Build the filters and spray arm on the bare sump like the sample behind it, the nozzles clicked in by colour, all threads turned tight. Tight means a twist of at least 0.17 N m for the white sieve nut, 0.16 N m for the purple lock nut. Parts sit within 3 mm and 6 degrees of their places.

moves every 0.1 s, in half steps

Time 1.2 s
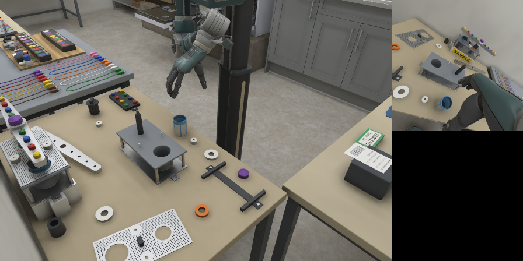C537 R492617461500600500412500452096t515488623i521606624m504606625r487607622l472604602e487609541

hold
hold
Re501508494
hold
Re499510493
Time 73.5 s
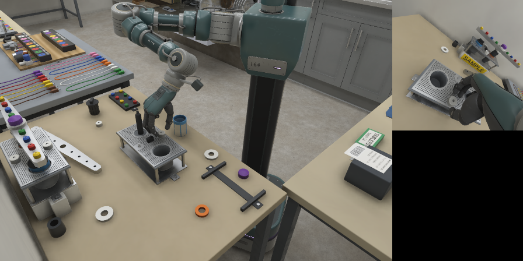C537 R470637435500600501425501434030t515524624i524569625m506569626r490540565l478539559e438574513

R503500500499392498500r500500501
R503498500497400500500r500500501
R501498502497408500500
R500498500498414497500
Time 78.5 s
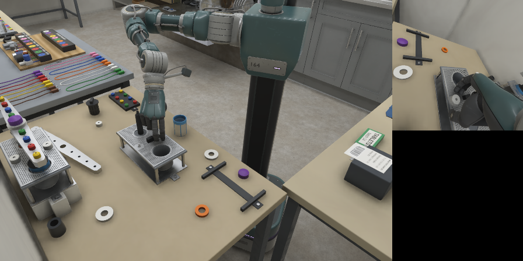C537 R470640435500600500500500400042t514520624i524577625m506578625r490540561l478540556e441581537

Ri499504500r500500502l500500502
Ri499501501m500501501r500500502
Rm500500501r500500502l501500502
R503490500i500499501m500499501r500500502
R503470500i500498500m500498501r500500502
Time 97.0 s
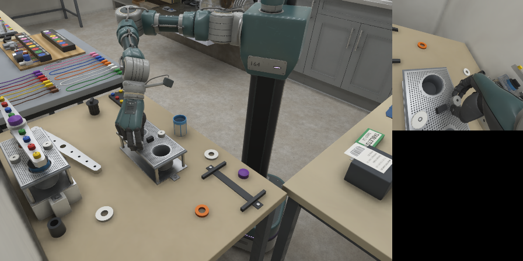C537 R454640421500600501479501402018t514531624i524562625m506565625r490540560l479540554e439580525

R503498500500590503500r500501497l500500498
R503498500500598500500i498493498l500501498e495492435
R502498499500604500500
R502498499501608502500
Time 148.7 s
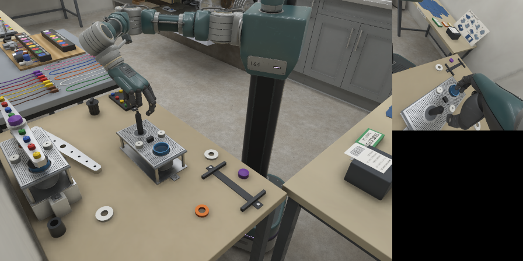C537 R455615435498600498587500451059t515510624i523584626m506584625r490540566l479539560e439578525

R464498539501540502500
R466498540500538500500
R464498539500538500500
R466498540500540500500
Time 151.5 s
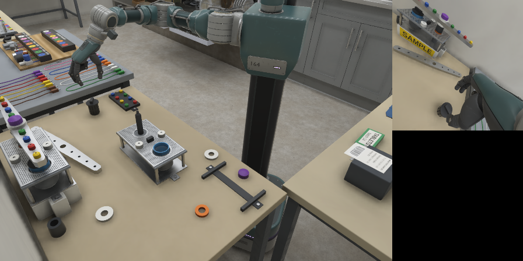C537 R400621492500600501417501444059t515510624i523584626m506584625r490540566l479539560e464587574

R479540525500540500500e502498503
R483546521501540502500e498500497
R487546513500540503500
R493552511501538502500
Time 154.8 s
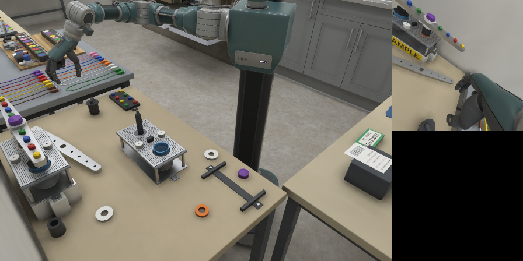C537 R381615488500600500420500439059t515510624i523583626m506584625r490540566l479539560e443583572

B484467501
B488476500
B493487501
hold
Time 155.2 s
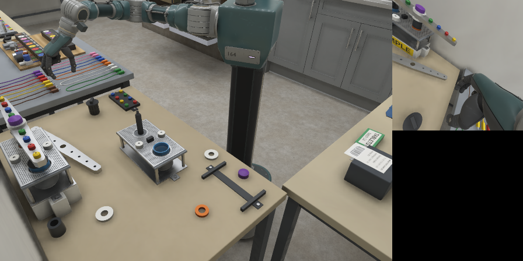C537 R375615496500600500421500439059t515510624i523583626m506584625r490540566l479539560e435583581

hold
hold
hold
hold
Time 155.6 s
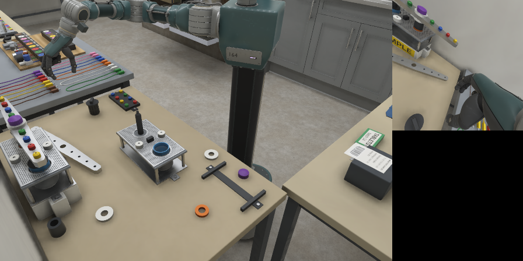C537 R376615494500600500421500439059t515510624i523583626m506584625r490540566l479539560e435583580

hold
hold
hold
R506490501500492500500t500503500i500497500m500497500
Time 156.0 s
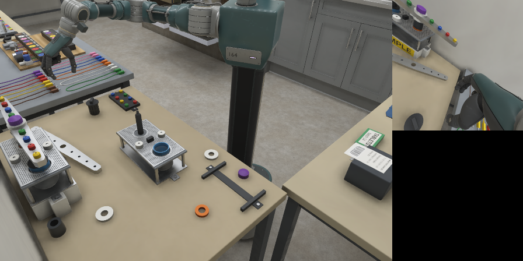C537 R376615495500600501421500439059t515510624i523583626m506584625r490540566l479539560e435583581

R511484501500484500500t500508500i500492500m500492500
R517486502500474500500t500512500i500488500m500488500
R520494502500466500500t500511500i500488500m500488500
R521498504500460500500t500509500i500494500m500495500
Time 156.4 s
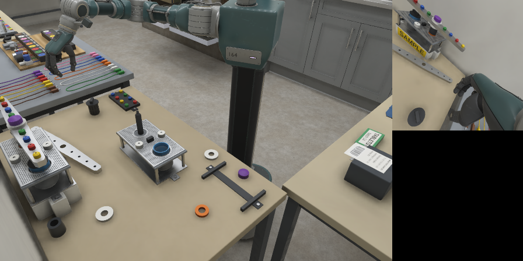C537 R379613495500600501435501424034t515522624i524571626m506571625r490540566l479539560e436584582

R522498503498460501500t500503500i500496500m500496500
R522498503497460500500t500503500
R522498503499460498500t501505499i500495499m500495499r500500499l500500499
R522498503500460500500t500501500i500499500m500499500r500501500l501500500
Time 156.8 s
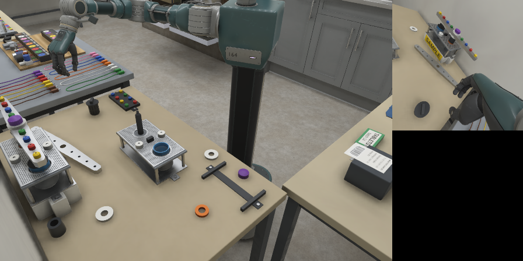C537 R383613496500600500459500409026t515526624i524567625m506567625r490540566l479539559e437584583

R524498501500460500500r500500501
R524500501500460500500r500500501
R522502503500460500500i500501500e495510491
R521504504500460500500
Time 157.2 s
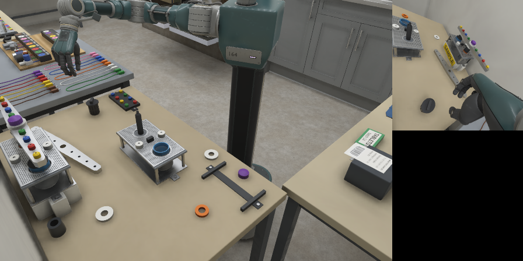C537 R387613496499600500487500401028t515525624i524568625m506568625r490540567l479539560e437585583

R521506501499460498500
R520512502502460499500
R517512502500460500500
R514514502500460500500
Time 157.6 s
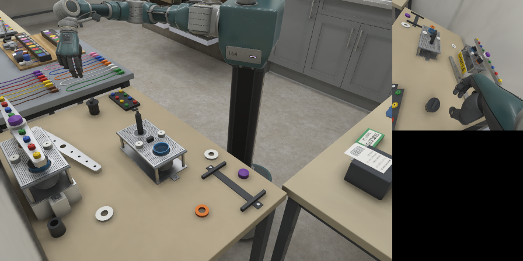C537 R390616496499600500516500401028t515525624i524568625m506568625r490540567l479539560e435585581

R514514502500460500500
R511516501500460500500
R511518501500462500500
R511518501500460500500
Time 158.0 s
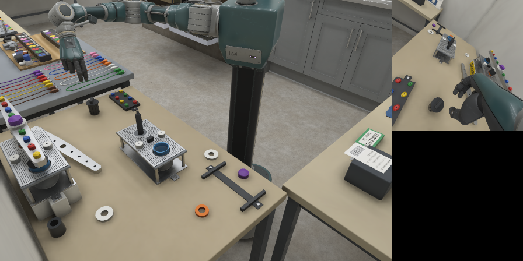C537 R392620497499600500543500410028t515525624i524568625m506568625r490540567l479539560e433584577

R510516503500460500500
R508518501500460500500
R507518502500462500500
R507518502500460500500
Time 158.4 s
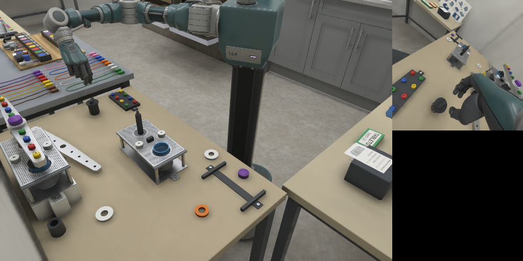C537 R393624497499600500567500426028t515525624i524568625m506568625r490540567l479539560e430582572

R507518502500460500500
R506518501502460499500
R506518501500460500500
R506518501500460500500
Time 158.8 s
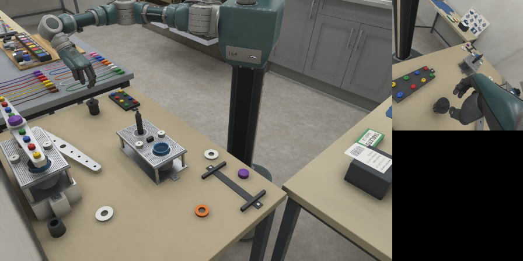C537 R394628497500600499586500449028t515525624i524568625m506568625r490540567l479539560e427581566

R506518501500462500500
R504518502500462500500
R504518502500460500500
R504518502500460500500
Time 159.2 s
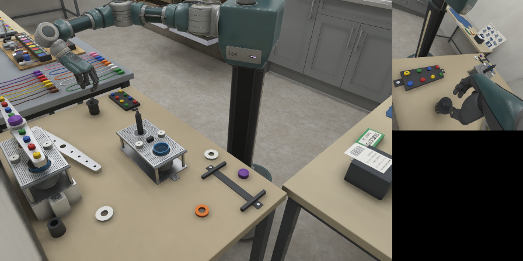C537 R394632497500600499597500475028t515525624i524568625m506568625r490540567l479539560e425580559

R504518499500460500500
R504520502500460500500
R504518502500462500500
R502520503501468502500
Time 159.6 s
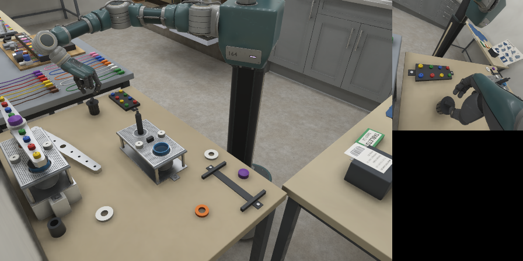C537 R394636497500600499600500502028t515525624i524568625m506568625r490540567l479539560e423580553

R503522500501476502500
R503514500500486500500
hold
hold
hold
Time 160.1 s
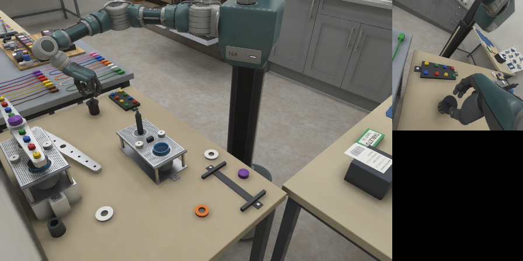C537 R394639497500600500599500511028t515525624i524568625m506568625r490540567l479539560e422580551

hold
hold
R506498501
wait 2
R503498500
hold
R503500500500498500500
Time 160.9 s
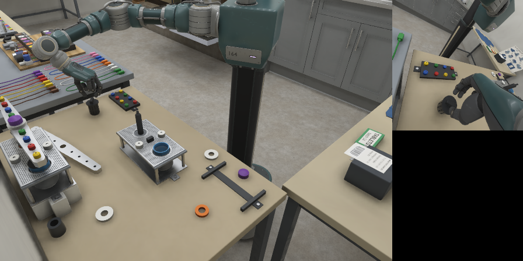C537 R395639497500600500599500511028t515525624i524568625m506568625r490540567l479539560e422580551

R503514498500496500500
R503528495500492500500
R505530496
R504522499
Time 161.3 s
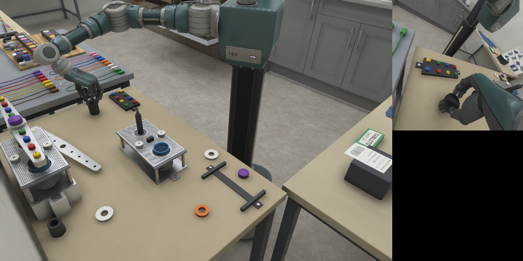C537 R395644496500600500599500515028t515525624i524568625m506568625r490540567l479539560e422581549

hold
hold
R501500502
hold
hold
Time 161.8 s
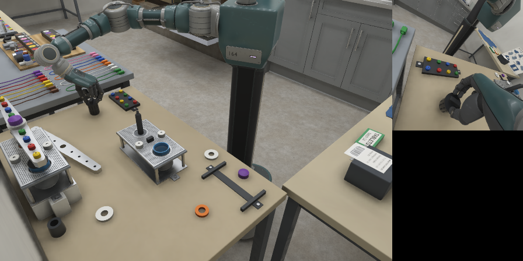C537 R395645496500600500599500515028t515525624i524568625m506568625r490540567l479539560e422581548

R504500502
hold
Rt500505500i500495500m500495500
hold
Rt500505500i500495500m500495500
Rt500505500i500495500m500495500
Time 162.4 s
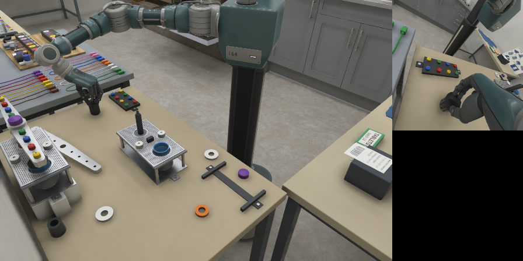C537 R395645496500600500599500515020t515529625i524564625m506564625r490540567l479539560e422581549

Rt500505500i500495500m500495500
Rt500505500i500494500m500495500
Rt500506500i500500499m500494500
Rt500505500i500501500m500494500
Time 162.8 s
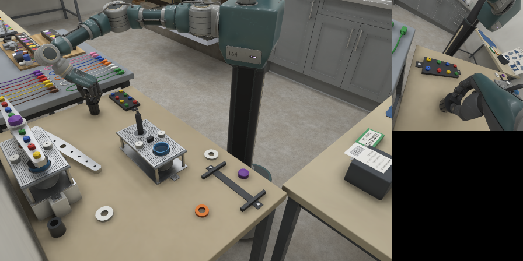C537 R395645496500600500599500515010t515533625i524559626m506558626r490540567l479539560e422581549

Rt500502499i500498499m500499499
Rt501506498i499495500m500497498r500500498l500500499
Rt501510496i499493498m500495497r500500497l500500497
Rt501512496i499494498m500494497
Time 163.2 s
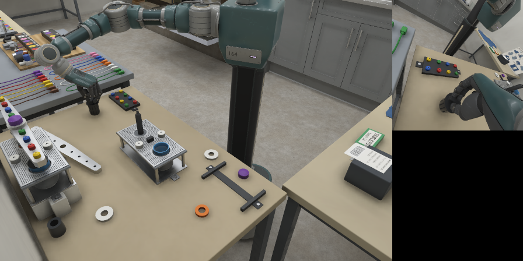C537 R395645496500600500599500515008t515535624i524558626m506558626r490540565l479539559e422581549

Rt501512496i499493498r500500497l501500497
Rr500500497l501500497
hold
Rr500500497l500500498
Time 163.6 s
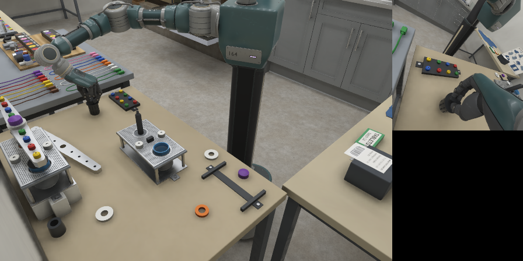C537 R395645496500600500599500515007t515535624i524557626m507557625r490540561l480539555e422581549

Rr500500497l500500498
R503488500
R503468500500498500500r500501497l500501498
R506438498500496500500
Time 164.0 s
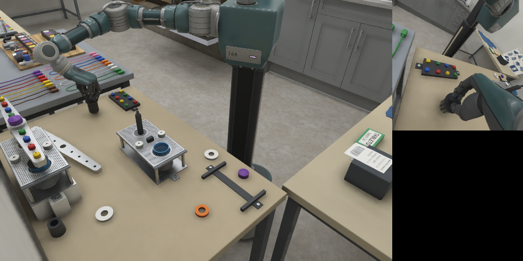C537 R395642496500600500599500515007t515535624i524557626m507557625r490540558l479539553e422581549

R508412494500492500500
R513410490498490501500
R516428485500492500500r499501499l500501499
R517444486501494502500
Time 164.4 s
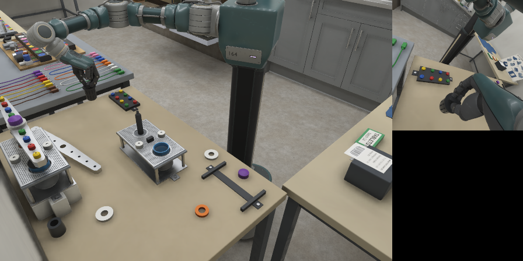C537 R397625493500600499598500521007t515535624i524557626m507557625r490541557l479541551e422578549

R516448485500494500500e503440485
R522444483500492500500r500502499l500501500e505436483
R533424468500492500500e507424474
R549416453500490500500e509426467
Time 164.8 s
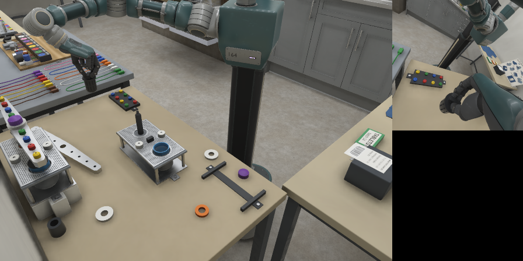C537 R402612488500600499596500527007t515535624i524557626m507557625r490543556l478542551e423566546

R562428440500488500500e506448459
R569442432500488500500e504466453
R572456427500488500500e500484449
R575466425500488500500
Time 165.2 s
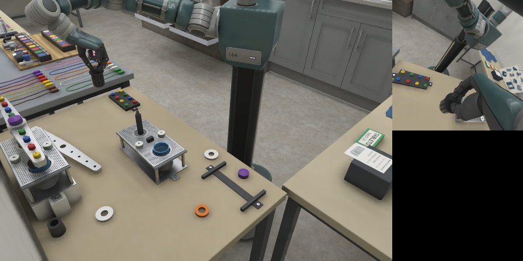C537 R416601474500600500594501535007t515535624i524557626m507557625r490543556l478542551e424557537

R577476423500488500500
R579482422499488498500
R580490421499488498500e515476429
R580496421500488500500e515486426
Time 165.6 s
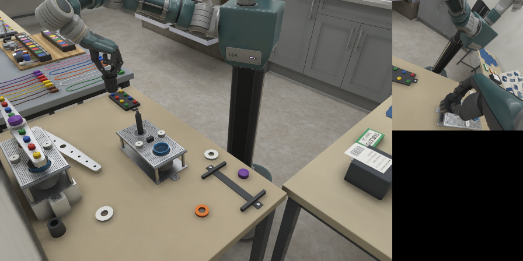C537 R432598457500600500590500544007t515535624i524557626m507557625r490543556l478542551e426552523

R580500421500488500500
R580504421499488498500
R579506422497488500500
R579510422497488500500e534494417
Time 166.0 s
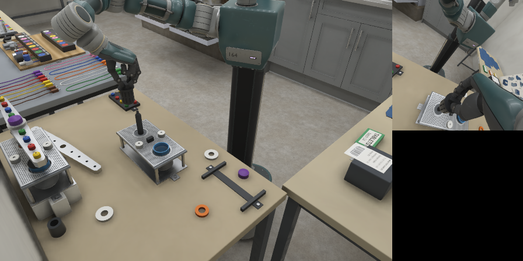C537 R448599440500600500586500551007t515535624i524557626m507557625r490543556l478542551e430551506

R580516424500488500500e541496414
R578526425500488500500e543504412
R574536426498488501500e544514414
R569548432497488500500e543524420
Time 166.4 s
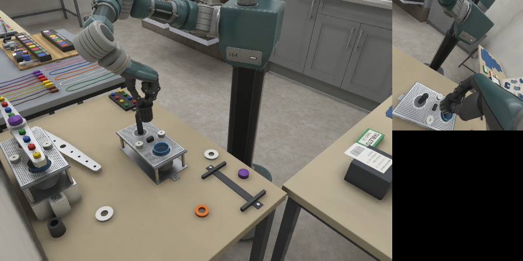C537 R464605424500600500581500559007t515535624i524557626m507557625r490543556l478542551e439551488

R558564444499488498500e539534430
R544572459499490498500e530538445
R524566478498492501500
R511548494498494501500
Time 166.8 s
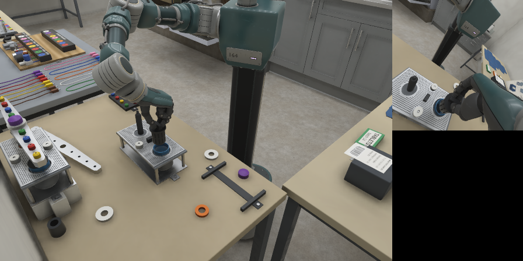C537 R471618417500600500577500564007t515535624i524557626m507557625r490543556l478542551e446558477

R503522500
hold
hold
R504498502
R504502502498500497500
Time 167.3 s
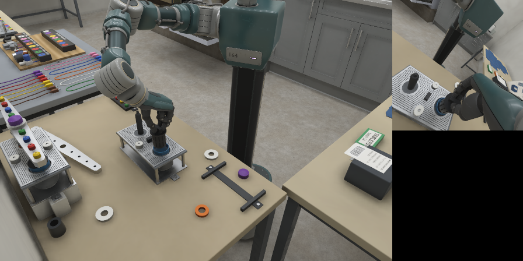C537 R471621417500600500576500565007t515535624i524557626m507557625r490543556l478542551e446560476

R505512503493498488500
R504524505492496483500
R502534503e485540504
R504540502
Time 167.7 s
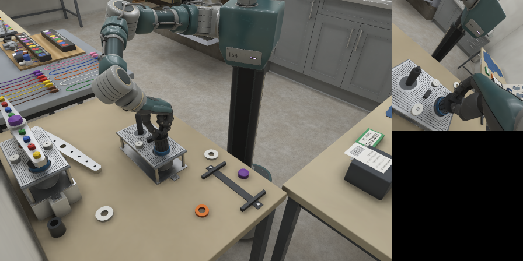C537 R472625417508600496575497566007t515535624i524557626m507557625r490543556l478542551e443564478

R504546502
R504544502
R501534502
R501520502
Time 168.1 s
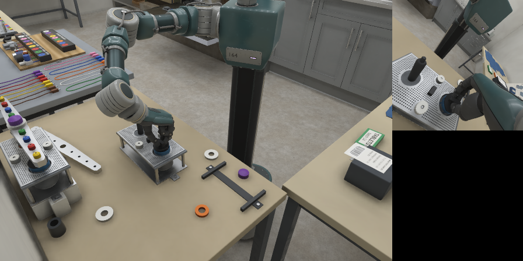C537 R472635417508600496575496566007t515535624i524557626m507557625r490543556l478542551e442570477

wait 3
Rt501507499i499496499m499497499
Rt500501500i500499500m500499500
Rt500499500i500501500m500501500
Rt500499500i500502500m500502500
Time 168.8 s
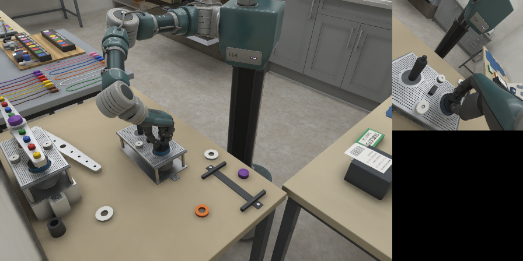C537 R472635417508600496575497566010t515533625i524558626m507558626r490543556l478542551e442570477

Rt500498499i500502499m500502499
Ri500503500m500503500
Rt500493500i500508500m500507500r500498502l500499502
Rt500488500i500513500m500512500r500499504l501498503
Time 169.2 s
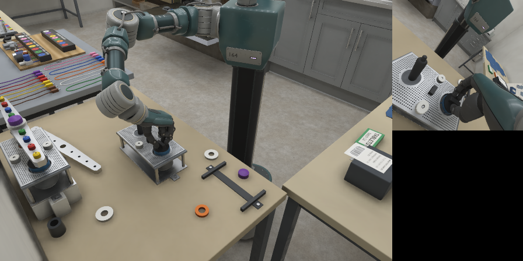C537 R472635417508600496575497566016t515531624i524562626m507562625r490543556l478542551e442570477

Rt500484500i500516500m500516500r500497504l501498506
Ri500512500r500499506l500500504
Rr500499503l500500503
Rt500498500r500500502l500500502
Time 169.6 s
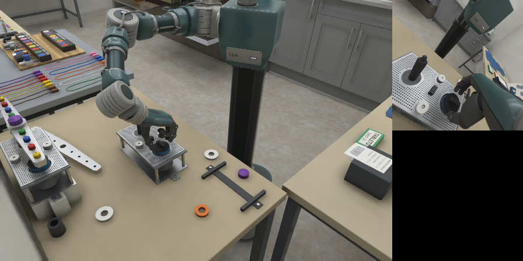C537 R472635417508600496575497566047t515516624i524578626m507577625r490540563l478540557e442570477

Rr500500502
hold
Rr500500502l500500501
Rr500500502
R504494499
R508482494500504500500
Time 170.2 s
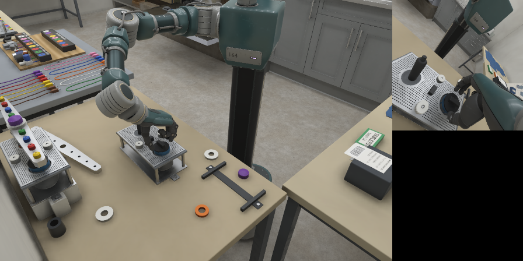C537 R472634417508600496575496566048t515515624i524578626m507578625r490540566l478540559e442570477

R515474483500512500500l501499501
R525482467500524503500
R535494454501534504500
R540500448502538503500
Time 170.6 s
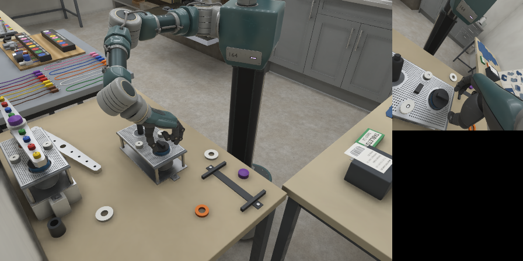C537 R477631409506600495586497551048t515515624i524578626m507578625r490540566l479539560e445570475

R540500448501538502500e518526478
R539500449501538502500e518526481
R537500450500538503500e519516479
R537498450500538503500e523508477
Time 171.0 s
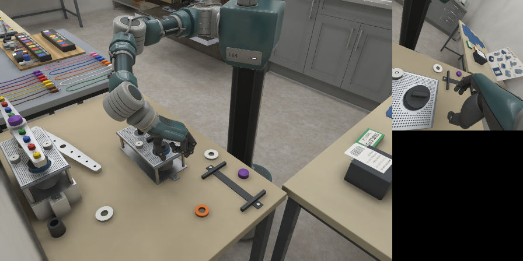C537 R485632398503600495597498526048t515515624i524578626m507578625r490540566l479539560e449573470

R539498449501536502500e525516477
R537502447501536502500e527518479
R537506447501538502500e528514475
R537510450501538502500
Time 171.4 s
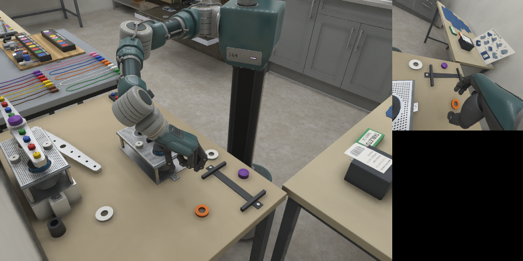C537 R492632387502600497600498499048t515515624i524578626m507578625r490540566l479539560e454576465

R535516451501538502500
R535524454501536502500
R530532458501538502500
R528540465501538502500
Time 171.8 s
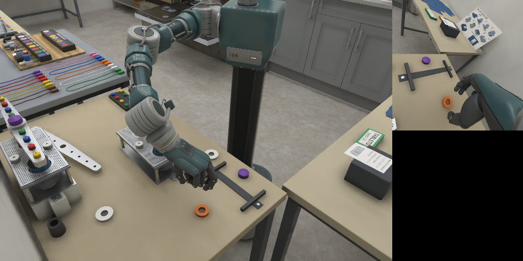C537 R498638377500600498596499472048t515515624i524578626m507578625r490540566l479539560e460578461

R523548471501538502500
R518556481500536500500
R513556487500534500500e503514498
R508552494500528500500
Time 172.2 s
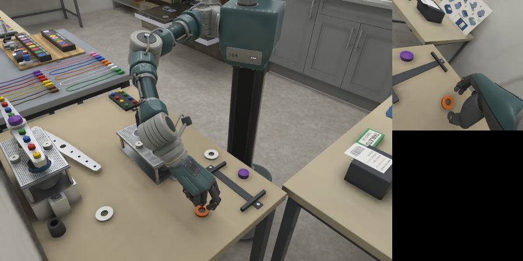C537 R501649373500600500586500449048t515515624i524578626m507578625r490540566l479539560e461582460

R506542498500520500500
R503524500500510500500
R501506502
hold
hold
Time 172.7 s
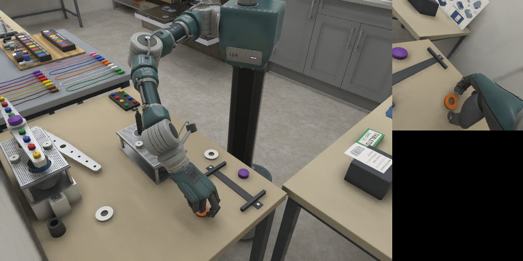C537 R501654373500600500582500443048t515515624i524578626m507578625r490540566l479539560e461583461

R507510502
R511522504
R511526504
R505518503
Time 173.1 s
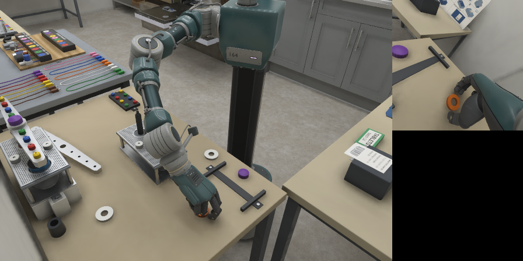C537 R503657373500600500582500443048t515515624i524578626m507578625r490540566l479539560e461586460

R502510503
hold
R501506502501500502500m500501500
hold
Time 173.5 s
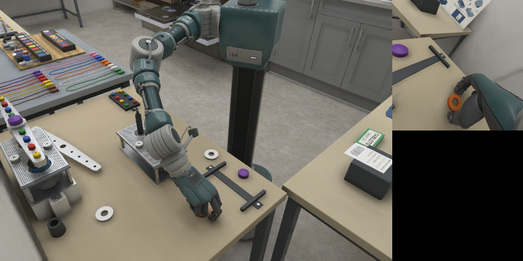C537 R503658373500600500582499443047t515515624i524578626m507578625r490540566l479539560e462586460

Rm499501500
Rt500503500i500497500m500498500
Rt500505500i500495500m500495500
hold
Rt500505500i500494500m500495500
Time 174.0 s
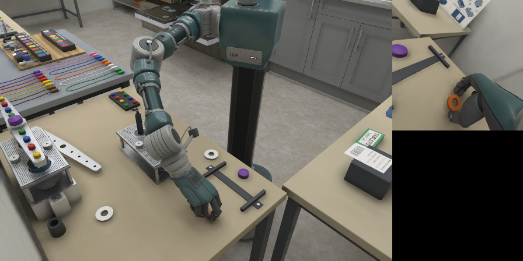C537 R503658373501600500582499443041t515518624i524576626m506574625r490540566l479539560e462586460

Rt500504500i500494500m500495500
Rt500504500i499494500
R501506504t500504500i499494500m500495500
Rt500501500i499493499m500498500
